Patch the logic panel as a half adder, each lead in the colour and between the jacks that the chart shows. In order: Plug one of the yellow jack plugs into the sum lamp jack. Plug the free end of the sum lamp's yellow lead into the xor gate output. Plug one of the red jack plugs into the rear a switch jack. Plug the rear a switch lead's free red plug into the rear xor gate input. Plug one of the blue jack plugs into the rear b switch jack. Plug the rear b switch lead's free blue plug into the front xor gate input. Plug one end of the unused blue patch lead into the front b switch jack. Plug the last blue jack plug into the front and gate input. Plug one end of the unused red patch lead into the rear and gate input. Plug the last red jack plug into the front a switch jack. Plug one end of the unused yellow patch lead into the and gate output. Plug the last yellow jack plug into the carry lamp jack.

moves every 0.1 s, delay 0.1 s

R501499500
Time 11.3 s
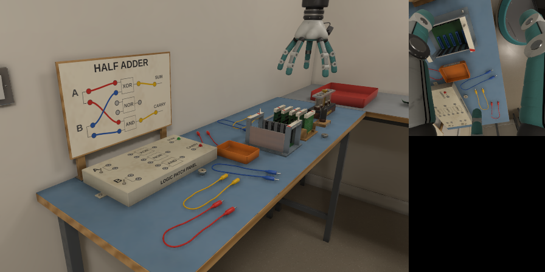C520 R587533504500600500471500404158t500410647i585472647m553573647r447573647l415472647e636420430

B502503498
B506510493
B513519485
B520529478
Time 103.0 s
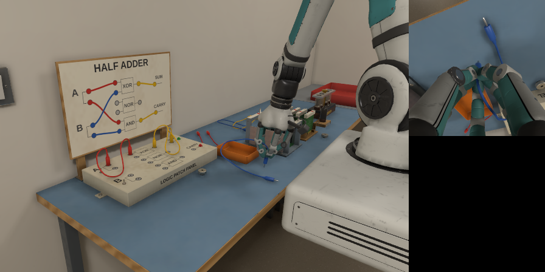C520 R553590464487599505407486535007t500492648i508500644m507512649r494512649l491500645e576444405

R500482499499500498500
R500476500499500497500
R500471501
R499466502500499498500
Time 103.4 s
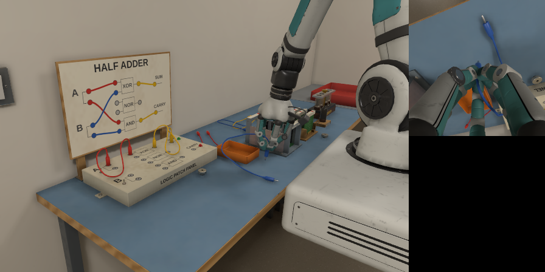C520 R553582464490599504407490535007t500492648i508500644m507512649r494512649l491500645e578441398

R499461503500498497500
R498455504501497497500
R498450506501496498500
R497444507502496499500
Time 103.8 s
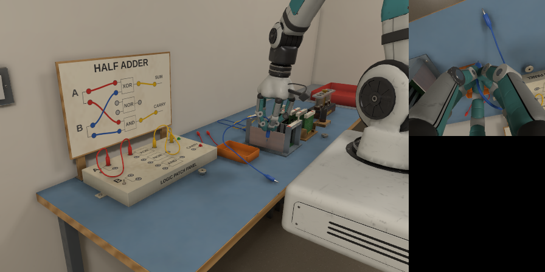C520 R552564466494600505406492532007t500492648i508500644m507512649r494512649l491500645e581438385

R497440508502495499500
R496437508503494499500
R494437508503493499500
R491440505503492499500
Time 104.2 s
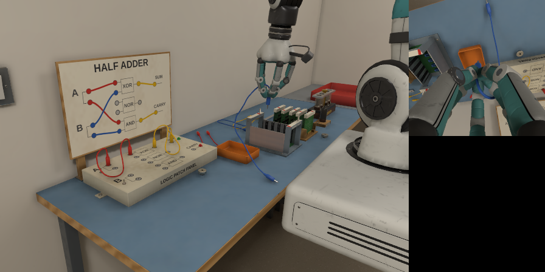C520 R550538469495600508403493524007t500492648i508500644m507512649r494512649l491500645e585437374

R488446502503491499500
R484452499503489500500
R481456495503488501500
R477462490503487500500
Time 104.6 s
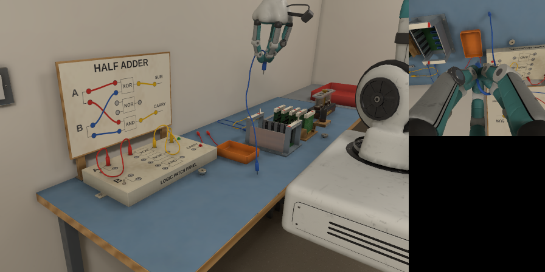C520 R544516469494599512401493510007t500492648i508500644m507512649r494512649l491500645e587437368

R475467486503486500500
R472473482501485500500
R471478479500485500500
R471486476500486499500
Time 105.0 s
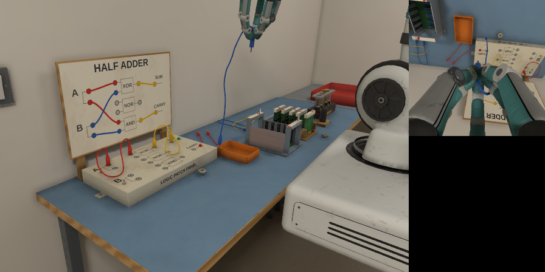C520 R533502463492599514401493488007t500492648i508500644m507512649r494512649l491500645e589437366

R471493473500486499500
R472500471499486499500
R475506470498487499500
R479510472497488499500
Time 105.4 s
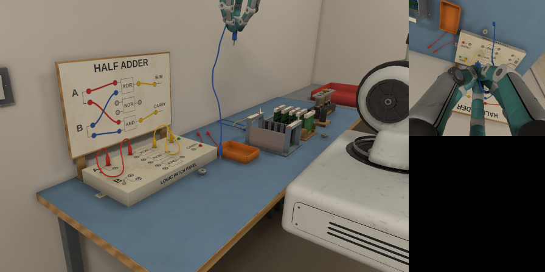C520 R520500451491599512405495468007t500492648i508500644m507512649r494512649l491500645e592437365

R483513474498489499500
R487515476498491498500
R491517478498492498500
R496520481497493499500
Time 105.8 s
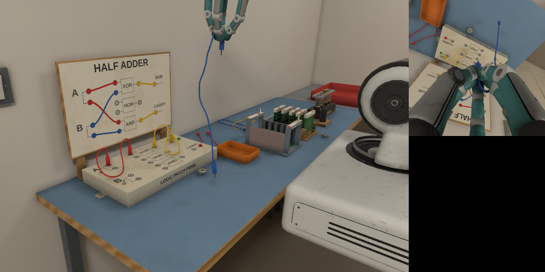C520 R513506439493599508411497455007t500492648i508500644m507512649r494512649l491500645e593437366

R500522483497495499500
R505524485498496498500
R508526488498497498500
R509527490498498499500
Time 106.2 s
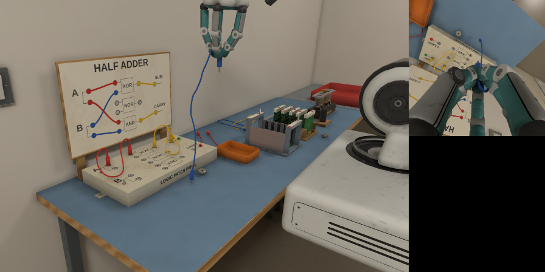C520 R514517432495600505415498448007t500492648i508500644m507512649r494512649l491500645e594438365

R507527491498498499500
R502526493499498498500
R497526495499498498500
R491526497
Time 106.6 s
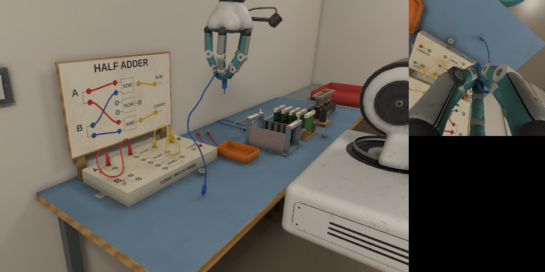C520 R515528428497600503416499446007t500492648i508500644m507512649r494512649l491500645e593437367

R486526498499499499500
R481525500
R476525502499499500500
R470524504
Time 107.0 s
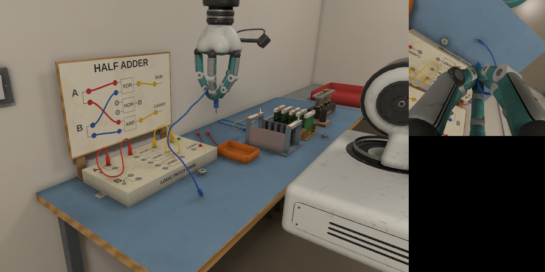C520 R508539428499600501417500444007t500492648i508500644m507512649r494512649l491500645e584437374

R465523506
R460523508
R456523509
R454524510501499501500
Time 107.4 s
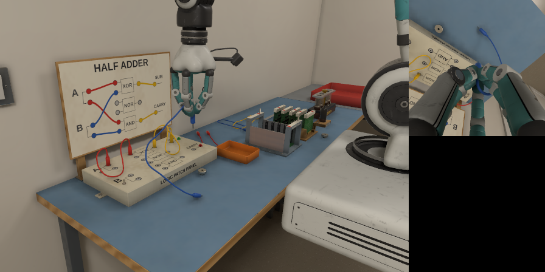C520 R492550430499600501417500444007t500492648i508500644m507512649r494512649l491500645e567440384

R454524510
R457524509501500502500
R461524509
R466523508
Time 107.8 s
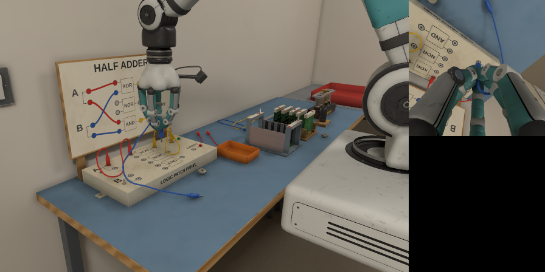C520 R473561434499600502417500444007t500492648i508500644m507512649r494512649l491500645e549447392

R470521507
R475519506
R480517505
R484515504
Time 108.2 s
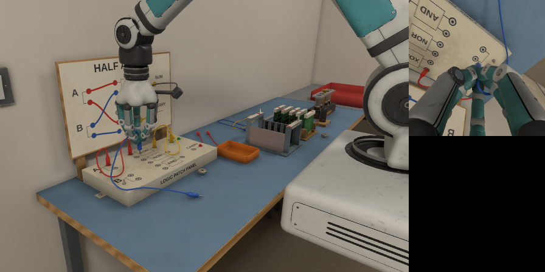C520 R460570437498600502417500444007t500492648i508500644m507512649r494512649l491500645e538455397

R488514503
R493513502
R497510501
R500507500501500502500
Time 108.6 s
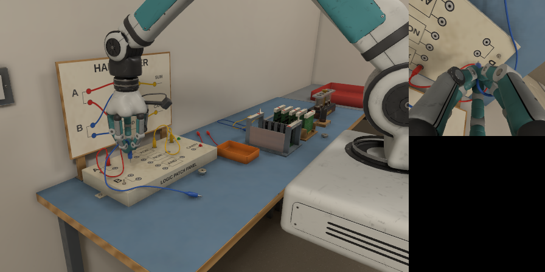C520 R455577438498600502417499444007t500492648i508500644m507512649r494512649l491500645e533459399

R501505500
hold
hold
hold
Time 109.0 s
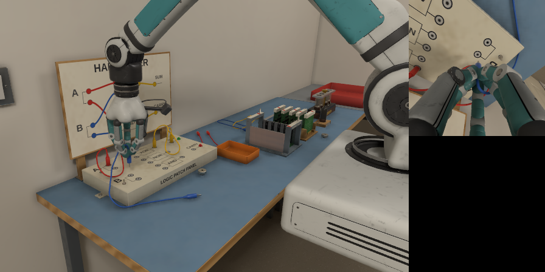C520 R454579438496600503417499444007t500492648i508500644m507512649r494512649l491500645e533459399

hold
hold
R503499501
hold
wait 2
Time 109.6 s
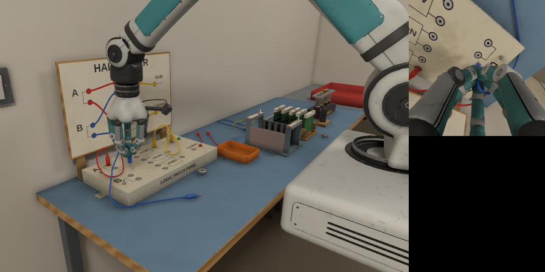C520 R455579438496600503417499444007t500492648i508500644m507512649r494512649l491500645e533459399

R505504499
R507509499500500501500
R505510500500500502500
R501508500
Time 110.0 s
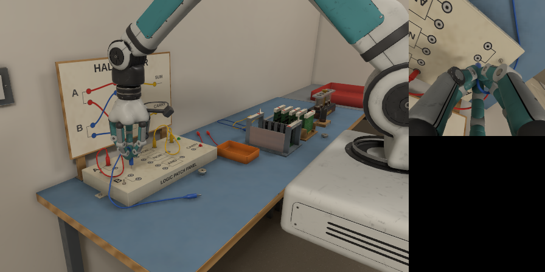C520 R456581438496600503417498444007t500492648i508500644m507512649r494512649l491500645e533459399

R500504500
R500501500
R501499500
hold
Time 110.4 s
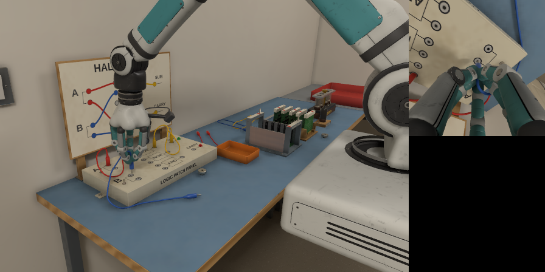C520 R456583438495600503417497444007t500492648i508500644m507512649r494512649l491500645e532460399

hold
R500500501
R499501501
R499503501
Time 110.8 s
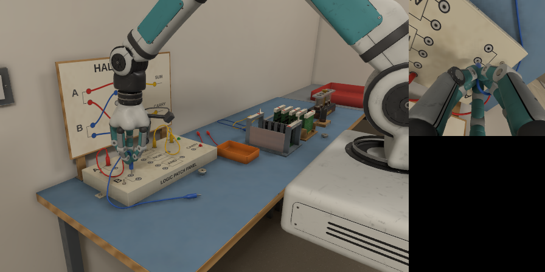C520 R455584438495600503417497444007t500492648i508500644m507512649r494512649l491500645e532460400

R499503500
R499504500
R500504500
R501504500
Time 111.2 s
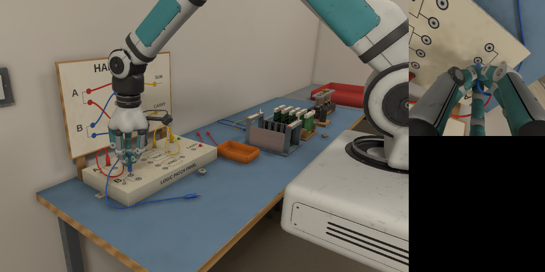C520 R454586438495600503417497444007t500492648i508500644m507512649r494512649l491500645e530461400

R502504500501500500500
hold
hold
hold
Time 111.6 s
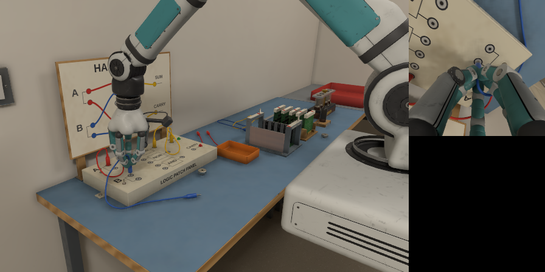C520 R454586438495600504417498444007t500493648i508501644m507512649r494512649l491501645e530461400

R502504501
R503506500
R503508500
R503509500
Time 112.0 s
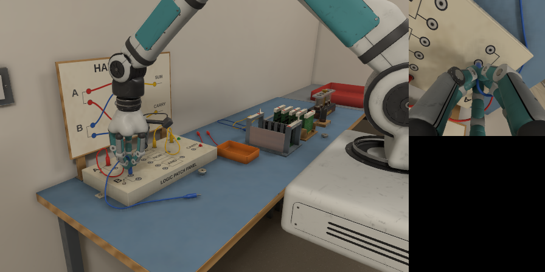C520 R454587438495600504417498444007t500493648i507501644m507512649r494512649l491501645e530462400

R503511500
R502512500499500499500
R502511500r502490495
hold
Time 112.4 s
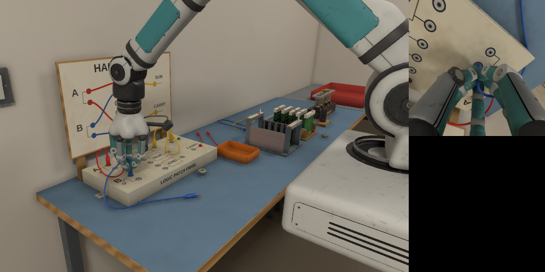C520 R455589438495600503417498444007t500493648i508501644m507512649r494512649l491501645e529463401

R502508500
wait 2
R502505500
R502501500
R502498500
R502495500
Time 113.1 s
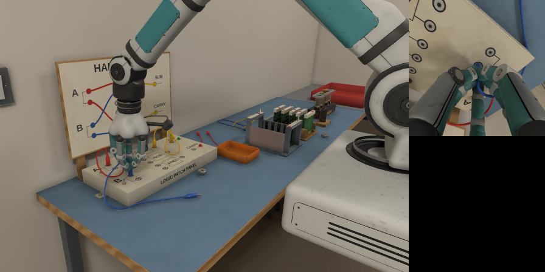C520 R455589438495600503417498444007t500493648i507500644m507512649r494512649l491501645e529463401

hold
hold
R502496500t500505498
Rt500494500i503499499m507507500r494505500l497499498
